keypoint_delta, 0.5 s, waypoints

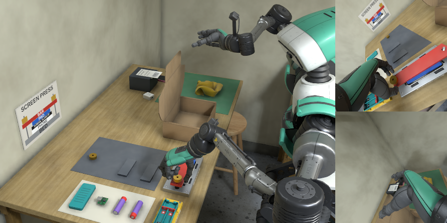R 128 466 1348, -92 30 27, 27 -4 96, 96, tips 15 -12 123, 21 106 124, 4 106 125, -13 107 122, -28 104 102. L 48 762 885, 1 100 -1, 95 -1 -32, 40, tips 15 -19 124, 24 -75 125, 7 -74 125, -10 -40 66, -21 -39 60. Base. Camera 826, 1 51 86, 100 -2 0

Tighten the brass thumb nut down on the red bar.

R500500500 L498505501484500537518499463t500493500i500507500m500509500l500500500 B500500500
